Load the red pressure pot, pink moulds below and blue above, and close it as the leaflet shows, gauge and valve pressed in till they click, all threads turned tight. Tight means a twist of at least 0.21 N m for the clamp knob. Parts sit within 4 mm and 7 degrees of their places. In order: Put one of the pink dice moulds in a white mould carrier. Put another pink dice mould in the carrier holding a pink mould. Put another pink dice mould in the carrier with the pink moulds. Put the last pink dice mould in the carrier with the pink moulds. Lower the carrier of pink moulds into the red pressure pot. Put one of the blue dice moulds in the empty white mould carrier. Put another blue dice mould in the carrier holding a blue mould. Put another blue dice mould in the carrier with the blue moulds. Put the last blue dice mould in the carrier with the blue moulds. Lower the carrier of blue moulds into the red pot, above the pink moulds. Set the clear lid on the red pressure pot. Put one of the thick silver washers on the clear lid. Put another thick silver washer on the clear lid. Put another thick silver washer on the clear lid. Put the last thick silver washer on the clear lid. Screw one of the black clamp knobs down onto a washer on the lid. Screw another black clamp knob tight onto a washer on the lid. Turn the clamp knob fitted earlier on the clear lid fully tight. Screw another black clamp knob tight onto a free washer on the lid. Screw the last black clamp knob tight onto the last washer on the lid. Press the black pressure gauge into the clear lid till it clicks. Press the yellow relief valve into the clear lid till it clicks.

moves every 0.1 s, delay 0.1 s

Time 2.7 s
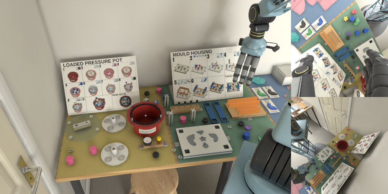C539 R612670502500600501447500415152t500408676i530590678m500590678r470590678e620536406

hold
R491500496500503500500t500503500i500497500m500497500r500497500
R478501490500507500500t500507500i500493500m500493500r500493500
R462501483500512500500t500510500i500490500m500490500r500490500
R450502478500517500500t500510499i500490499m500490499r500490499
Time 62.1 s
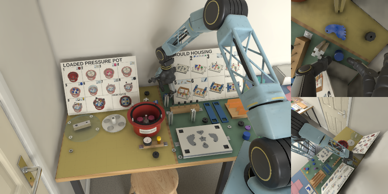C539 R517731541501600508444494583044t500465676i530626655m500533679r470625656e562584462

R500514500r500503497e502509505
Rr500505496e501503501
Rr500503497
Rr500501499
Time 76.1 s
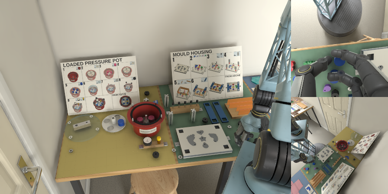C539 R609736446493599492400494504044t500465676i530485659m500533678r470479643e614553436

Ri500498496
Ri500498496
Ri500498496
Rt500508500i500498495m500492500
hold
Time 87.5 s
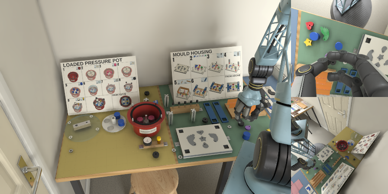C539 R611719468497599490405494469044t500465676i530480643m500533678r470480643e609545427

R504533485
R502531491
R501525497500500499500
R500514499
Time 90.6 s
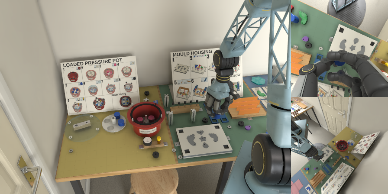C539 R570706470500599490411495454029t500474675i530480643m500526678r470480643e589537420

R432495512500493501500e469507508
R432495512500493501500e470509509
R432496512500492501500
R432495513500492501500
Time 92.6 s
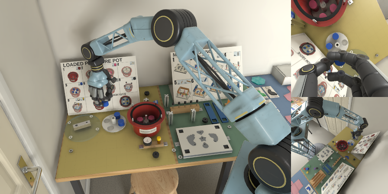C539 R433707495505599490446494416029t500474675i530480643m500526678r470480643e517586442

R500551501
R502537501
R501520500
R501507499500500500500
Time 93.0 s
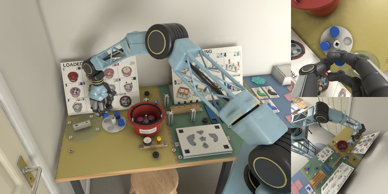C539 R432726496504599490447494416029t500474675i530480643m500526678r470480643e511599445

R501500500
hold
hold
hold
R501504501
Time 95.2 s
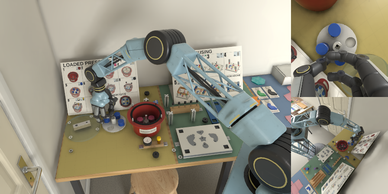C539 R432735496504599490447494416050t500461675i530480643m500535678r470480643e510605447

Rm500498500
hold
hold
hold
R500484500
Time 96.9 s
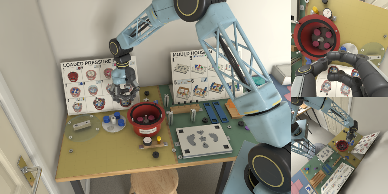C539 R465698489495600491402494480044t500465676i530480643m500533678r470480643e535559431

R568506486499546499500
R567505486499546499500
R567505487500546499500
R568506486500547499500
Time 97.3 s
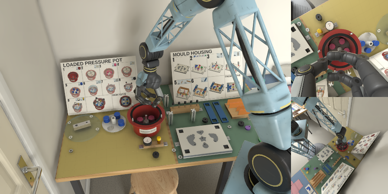C539 R497700482490599496416493554044t500465676i530480643m500533678r470480643e548544420

R568506486500547499500
R567506486500546499500
R567506487500546499500
R567506486499546499500
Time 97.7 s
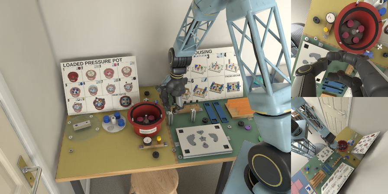C539 R526703476489599504469493595044t500465676i530480643m500533678r470480643e555538413

R567506486500546500500
R566506486500546499500
R566505487500547499500
R566506487499546499500
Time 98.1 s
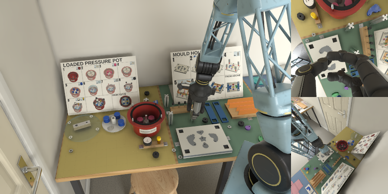C539 R554706471493599509536494593044t500465676i530480643m500533678r470480643e561535410

R567507487499546499500
R567507487500546499500
R566506487500546499500
R566506488500546499500e502507513
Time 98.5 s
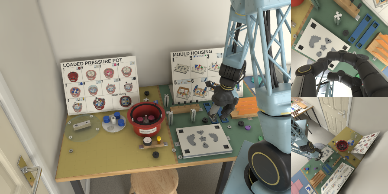C539 R582708465500599511587495549044t500465676i530480643m500533678r470480643e566535412

R566507488499547499500e500510517
R566507488499547499500e502512522
R567506488500546499500
R565506489500544498500
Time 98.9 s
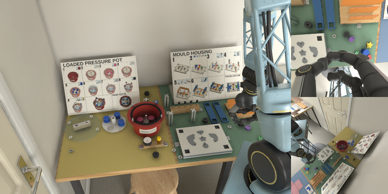C539 R610711459506600508598495483044t500465676i530480643m500533678r470480643e570539420

R561507490499542498500
R545511493499531499500
R527517496500518499500
R512514497500508499500
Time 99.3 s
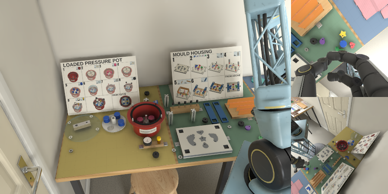C539 R631714455510599503578495438044t500465676i530480643m500533678r470480643e572545429

R503506499
hold
hold
R506512508
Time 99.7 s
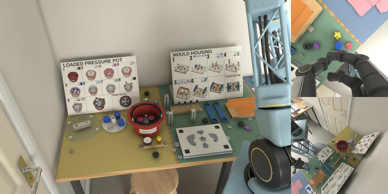C539 R634717454510599502574494433044t500465676i530480643m500533678r470480643e574548433

R512524515
R514532517
R511533513
R506530506
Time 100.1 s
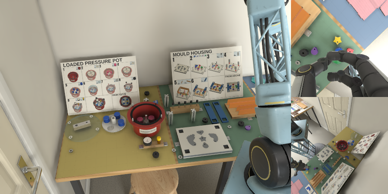C539 R639726459511599502574494433044t500465676i530480643m500533678r470480643e580554442

R502525502
R500514500
R499504499
hold
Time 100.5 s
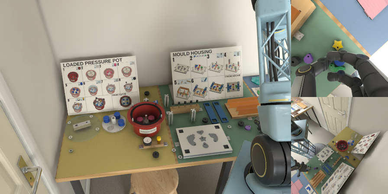C539 R640736460511599502574493433044t500465676i530480643m500533678r470480643e590561448

hold
Rt500508500m500492500
hold
hold
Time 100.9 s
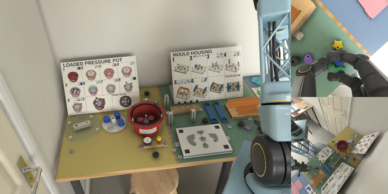C539 R640736460511599502574494433038t500468676i530480643m500529678r470480643e591560447

hold
Rt500503500m500497500
Rt500505499m500495500
Rt500507499m500494500
Rt500507498m500493500
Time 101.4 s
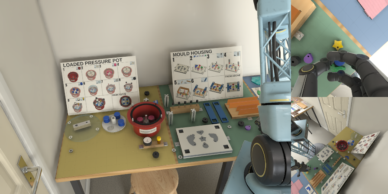C539 R640736460511599502574494433030t500472676i530480643m500526678r470480643e591560447

Rt500507498m500491499
Rt500507497m500490497
hold
hold
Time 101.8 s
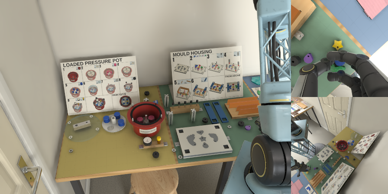C539 R640736460511599502574494433028t500474676i530480643m500526679r470480643e591560447

R500484501
R499467501
R489453501500499500500e466470469
R480448501500498500500e471463457
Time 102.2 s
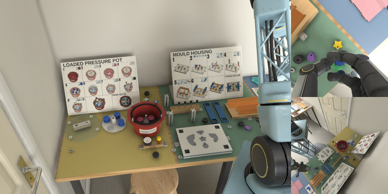C539 R639727461511599503574494433028t500474675i530480643m500526679r470480643e582553440

R464456502499496500500e474464453
R445471504499495500500e475472458
R433484506499493500500e475480466
R430490507500493500500e477485472
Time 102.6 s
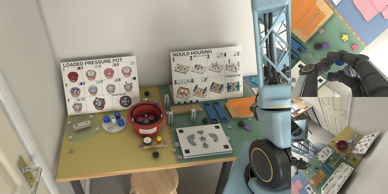C539 R625712462510599503577494436028t500474675i530480643m500526679r470480643e574542426

R430492506500493500500e480488475
R430492506500493500500e483490477
R434493506499493500500e482493481
R438493506500494501500
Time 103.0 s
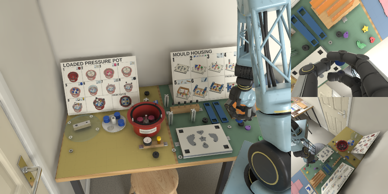C539 R592708465511599504584493446028t500474675i530480643m500526679r470480643e562536413

R440494506500494501500
R439493505500494501500
R436493505500494501500
R434493506500494501500
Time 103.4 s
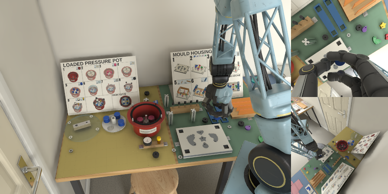C539 R570706468510599505588493453028t500474675i530480643m500526679r470480643e552536408

R432493507500493500500
R431493507500493500500e474505488
R430493506500493501500e476506489
R431492506500493501500e476507490
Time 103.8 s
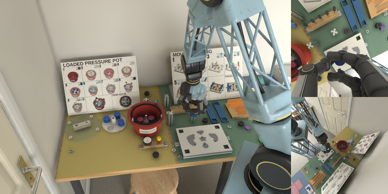C539 R542703470510599506592493461028t500474675i530480643m500526679r470480643e539538402

R430493506500493501500
R430493507500493501500
R431493507500493501500
R430492507500493501500
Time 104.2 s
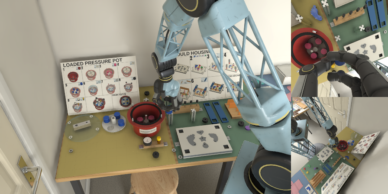C539 R509699474509599507596493472028t500474675i530480643m500526679r470480643e525543397

R430492506500493500500
R430493507500493500500
R430493507500493501500e476518501
R431493507500493501500e478519503
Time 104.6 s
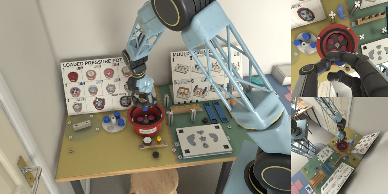C539 R483696476509599507598493481028t500474675i530480643m500526679r470480643e515549396

R431494506501493501500
R430497506501493501500
R435507506500493501500
R451530505500495501500
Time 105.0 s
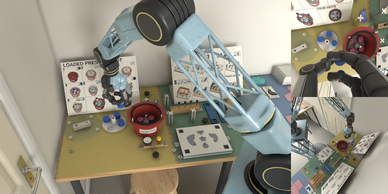C539 R453694479508599508599493491028t500474675i530480643m500526679r470480643e504559397

R468552504500497501500
R485563501
R497560501
R503548501
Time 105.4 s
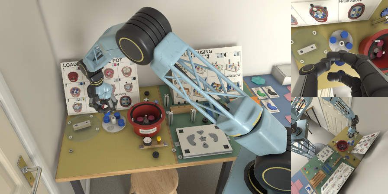C539 R438712481508599508600493496028t500474675i530480643m500526679r470480643e492576403

R502533500
R502516500
R502505500
hold
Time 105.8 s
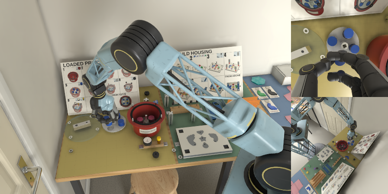C539 R438727481507599508600493496028t500474675i530480643m500526679r470480643e488584406

hold
R500504500e502500503
R501508500
R501512500
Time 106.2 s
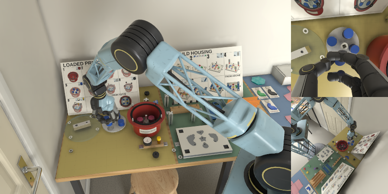C539 R438727481506599508600494496028t500474675i530480643m500526679r470480643e489584406

R500513499
R500511499
R500508500
R500507500
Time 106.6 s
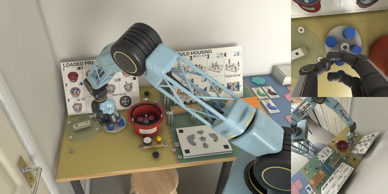C539 R438733481507599508600494496028t500474675i530480643m500526679r470480643e488587408

R500508500
R500506500
hold
Rt500497502m500496498
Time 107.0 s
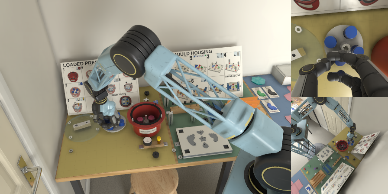C539 R438735481506599508600494496028t500475675i530480643m500527679r470480643e487588408

Rt500495503m500495498
Rt500488501m500501498
Rt500487499m500505499
Rt500491497m500510501
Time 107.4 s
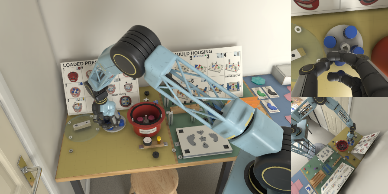C539 R438735481506599508600494496035t500468677i530480643m500527678r470480643e487588408

Rt500498498m500506502
Rt500502500m500502501
Rt500503501m500499500
hold
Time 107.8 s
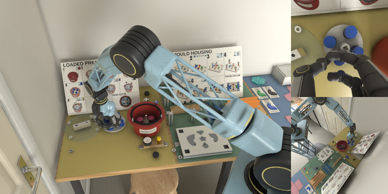C539 R438735481506599508600494496047t500463675i530480643m500534679r470480643e487588408

Rm500499499
hold
hold
R500489500
R501477501500498500500
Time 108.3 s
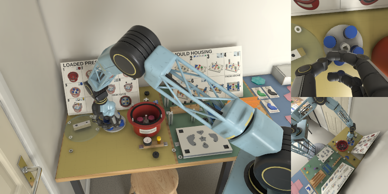C539 R438735481507599508600494496044t500465676i530480643m500532678r470480643e487588408

R504466504499490501500
R508464508496482502500
R511468512494476503500
R512474514494475502500
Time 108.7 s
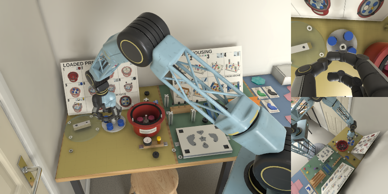C539 R441720484502600505598497519044t500465676i530480643m500532678r470480643e497577412

R510482511495479502500
R507487507496484501500
R504494504
R500497502499497500500
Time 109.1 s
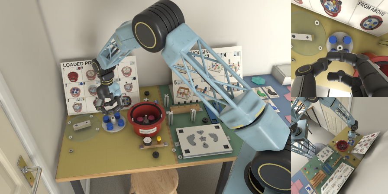C539 R444714487500600501591500541044t500465676i530480643m500532678r470480643e503574418

hold
R500500500
hold
hold
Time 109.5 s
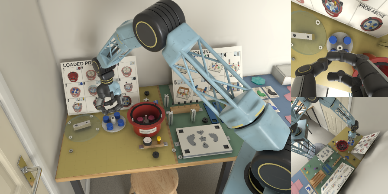C539 R444714487500600500591500542044t500465676i530480643m500532678r470480643e504574418

R498513505
R495526511
R495535512
R496533509500499500500
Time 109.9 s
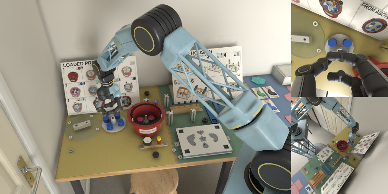C539 R443723491500600500591500542044t500465676i530480643m500532678r470480643e501581422

R498529503e495520512
R499524501
R500514500
R500504500
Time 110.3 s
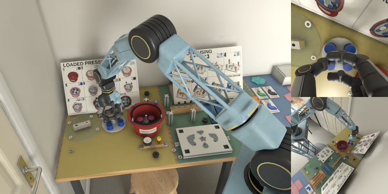C539 R442733492501600500591500542044t500465676i530480643m500532678r470480643e499587426

hold
hold
Rt500511500m500490500
Rt500512500m500491501
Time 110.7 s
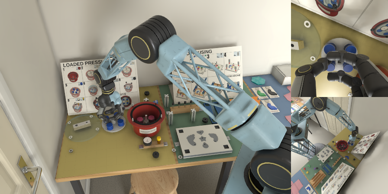C539 R442733492500600500591500542043t500465676i530480643m500532678r470480643e499588426

Rm500491500
Rm500492500
hold
Rt500502500m500494499
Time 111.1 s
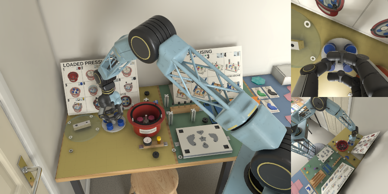C539 R442733492500600500591500542022t500476676i530480643m500522679r470480643e499588426

Rt500503500m500492498
Rt500505500m500490497
Rt500507499m500489497
Rt500508498m500488496
Rt500509497m500487495
